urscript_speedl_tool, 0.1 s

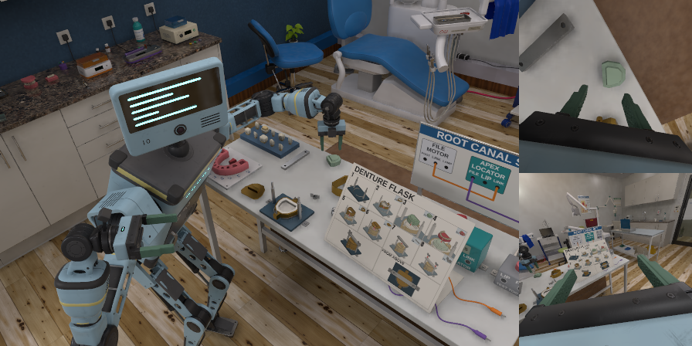R -278 695 704, 99 7 12, 13 -13 -98, 110. L 211 1024 1488, 0 100 0, 100 0 -5, 62. Base. Camera 1969, -6 61 79, 100 9 0

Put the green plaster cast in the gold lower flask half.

speedl(in_tool([0.000, 0.000, 0.000, 0.00, 0.00, 0.00]), a=5) # right
rq_move(0) # right
speedl(in_tool([0.041, 0.033, 0.026, 0.01, 0.00, -0.58]), a=5) # left
rq_move(94) # left
set_base([0.000, 0.000, 0.00])
